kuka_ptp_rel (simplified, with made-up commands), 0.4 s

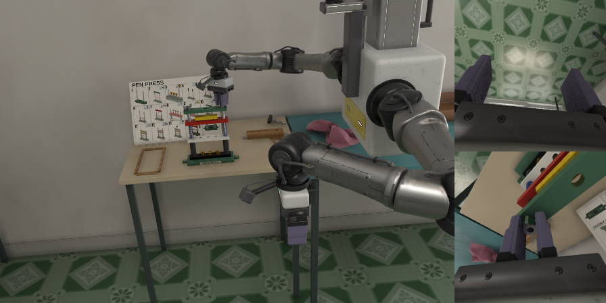R joints 57 68 -48 99 -100 102 151, 488 -467 1021, 0 0 -100, 80 -60 0, 17. L joints 66 90 -62 130 92 -93 41, 340 420 1049, 0 0 -100, 0 -100 0, 94. Torso joints 343. Base. Camera 457 1200 1628, 1 -89 -45, -100 2 -8

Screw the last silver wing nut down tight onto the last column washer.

R: PTP_REL {A1 -0.45, A2 0.08, A3 0.48, A4 0.19, A5 0.11, A6 -0.28, A7 7.42}
R: GRIP(45.9)
L: PTP_REL {A1 0.02, A2 0.02, A3 0.02, A4 -0.10, A5 -0.01, A6 -0.04, A7 -0.12}
